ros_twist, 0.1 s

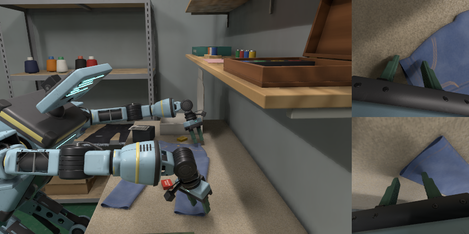R 765 -227 34, 25 31 -92, -77 64 1, 48. L 756 385 40, 32 -25 -91, -61 -79 0, 48. Base. Camera 756 -986 561, -9 96 -27, 100 9 -1

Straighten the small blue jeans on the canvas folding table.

right_twist: {linear: {x: 0.003, y: 0.000, z: -0.053}, angular: {x: 0.00, y: 0.00, z: 0.00}}
right_gripper: {position: 0.048}
left_twist: {linear: {x: 0.004, y: -0.001, z: -0.052}, angular: {x: 0.00, y: 0.00, z: 0.00}}
left_gripper: {position: 0.048}
cmd_vel: {linear: {x: 0.000, y: 0.000}, angular: {z: 0.00}}
